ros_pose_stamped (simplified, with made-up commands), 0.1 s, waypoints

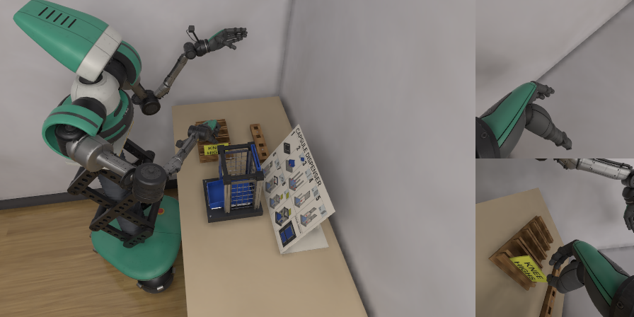R 431 107 132, 45 22 -87, -30 95 9, 18, tips 14 31 124, 23 64 125, 6 63 125, -10 40 66, -21 39 60. L 502 418 440, 94 -32 10, -30 -94 -17, 96, tips 15 12 123, 21 -106 124, 4 -106 125, -13 -107 122, -28 -104 102. Base. Camera 589 -945 1209, -3 66 -75, 100 8 3
right_pose: {position: {x: 0.4305, y: 0.1068, z: 0.1319}, orientation: {x: -0.138, y: 0.956, z: 0.082, w: 0.246}}
right_gripper: {position: 0.0175}
right_thumb: {thumb_x: 0.0145, thumb_y: 0.0308, thumb_z: 0.1241}
right_index: {index_x: 0.0232, index_y: 0.0636, index_z: 0.1253}
right_middle: {middle_x: 0.0063, middle_y: 0.0630, middle_z: 0.1254}
right_ring: {ring_x: -0.0098, ring_y: 0.0399, ring_z: 0.0660}
right_little: {little_x: -0.0212, little_y: 0.0388, little_z: 0.0598}
left_pose: {position: {x: 0.5015, y: 0.4176, z: 0.4399}, orientation: {x: 0.649, y: -0.163, z: 0.741, w: 0.057}}
left_gripper: {position: 0.0960}
left_thumb: {thumb_x: 0.0150, thumb_y: 0.0120, thumb_z: 0.1231}
left_index: {index_x: 0.0211, index_y: -0.1057, index_z: 0.1242}
left_middle: {middle_x: 0.0040, middle_y: -0.1062, middle_z: 0.1253}
left_ring: {ring_x: -0.0126, ring_y: -0.1069, ring_z: 0.1215}
left_little: {little_x: -0.0281, little_y: -0.1044, little_z: 0.1022}
base: {forward: 0.0000, left: 0.0000, turn_left: 0.000}

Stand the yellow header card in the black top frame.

right_pose: {position: {x: 0.4307, y: 0.1066, z: 0.1264}, orientation: {x: -0.137, y: 0.956, z: 0.082, w: 0.246}}
right_gripper: {position: 0.0177}
right_thumb: {thumb_x: 0.0143, thumb_y: 0.0300, thumb_z: 0.1242}
right_index: {index_x: 0.0232, index_y: 0.0638, index_z: 0.1254}
right_middle: {middle_x: 0.0056, middle_y: 0.0632, middle_z: 0.1251}
right_ring: {ring_x: -0.0096, ring_y: 0.0400, ring_z: 0.0665}
right_little: {little_x: -0.0206, little_y: 0.0386, little_z: 0.0592}
left_pose: {position: {x: 0.5013, y: 0.4180, z: 0.4402}, orientation: {x: 0.649, y: -0.171, z: 0.739, w: 0.057}}
base: {forward: -0.0003, left: 0.0001, turn_left: 0.000}
